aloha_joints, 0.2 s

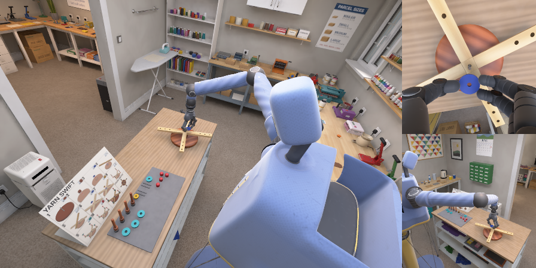R joints 105 50 -126 92 -66 8 -144, 791 -464 132, -1 0 -100, 8 -100 0, 33, tips 0 -28 158, 15 27 159, -15 26 159. Torso joints 843. Base. Camera 89 475 1093, 40 -65 -65, -78 -61 13
[1.830, 0.880, -2.198, 1.606, -1.148, 0.144, -2.516, 0.21, 0.000, -0.028, 0.158, 0.015, 0.027, 0.159, -0.015, 0.026, 0.159, 0.843, 0.000, 0.000, 0.000]

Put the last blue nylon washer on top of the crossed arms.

[1.826, 0.878, -2.199, 1.605, -1.146, 0.139, -2.516, 0.20, 0.000, -0.027, 0.158, 0.015, 0.026, 0.159, -0.015, 0.025, 0.159, 0.843, 0.000, 0.000, 0.000]
